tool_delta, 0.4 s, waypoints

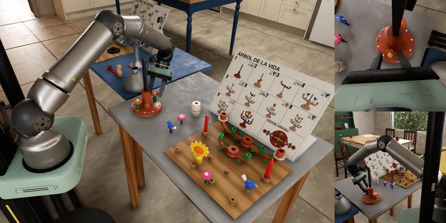R -62 649 1004, -26 85 -46, -87 0 49, 46. Base. Camera 1514, 0 60 80, 100 1 0

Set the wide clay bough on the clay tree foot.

R507478464502500497500 B500500500
